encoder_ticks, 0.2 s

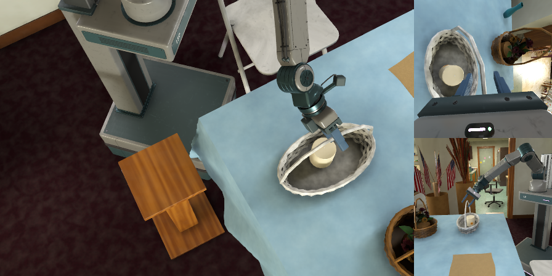R joints -13 62 -55 99 117 35 22, 685 -275 195, 62 -27 -74, 54 -54 65, 49. Torso joints 574. Camera 605 -806 1390, -19 34 -92, 95 30 -9
1898,2753,1417,3172,3374,2450,2295,49,574

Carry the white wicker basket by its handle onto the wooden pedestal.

1898,2753,1417,3172,3374,2449,2295,9,574
